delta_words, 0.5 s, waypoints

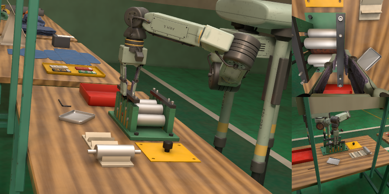R -16 342 1620, 0 100 0, -95 0 -31, 20. Base. Camera 474, 3 22 98, 99 -13 0

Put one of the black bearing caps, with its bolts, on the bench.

R up 33 away 4 cw 1 close 20 B500500500
